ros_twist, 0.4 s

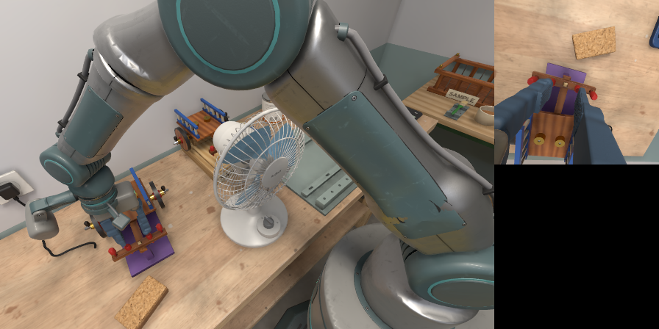R 559 291 142, 2 8 -100, 28 96 8, 41. Base. Camera 131 303 658, 49 -52 -70, -75 -66 -4

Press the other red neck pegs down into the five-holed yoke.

twist: {linear: {x: 0.006, y: 0.023, z: 0.001}, angular: {x: 0.08, y: -0.03, z: 0.00}}
gripper: {position: 0.081}
cmd_vel: {linear: {x: 0.000, y: 0.000}, angular: {z: 0.000}}
